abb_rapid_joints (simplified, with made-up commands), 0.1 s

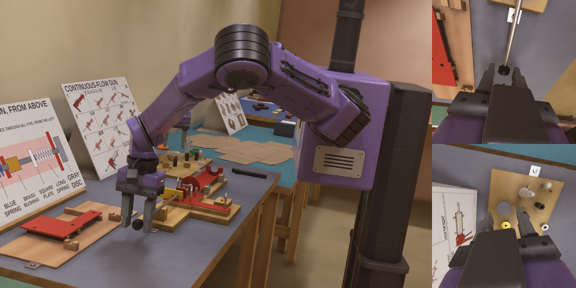R joints 125 60 24 78 -60 -72 109, 523 -562 58, 4 -24 -97, -99 -16 0, 52. L joints 124 42 35 111 -58 -63 -32, 465 229 45, 0 0 -100, -98 19 0, 40. Torso joints 770. Base. Camera 228 1367 492, 7 -98 -21, -99 -10 12
T_ROB_R: MoveAbsJ [124.9,60.3,24.5,77.7,-59.6,-71.7,109.1], v10, fine, tool0;
T_ROB_R: g_MoveTo 52.3;
T_ROB_L: MoveAbsJ [123.6,42.1,34.8,111.0,-57.6,-63.2,-32.2], v10, fine, tool0;
T_ROB_L: g_MoveTo 40.1;
Set_torso [769.7];
Set_base [0.0,0.0,0.0];

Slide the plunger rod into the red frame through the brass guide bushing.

T_ROB_L: MoveAbsJ [123.5,41.4,35.0,111.0,-57.6,-62.9,-31.7], v30, fine, tool0;
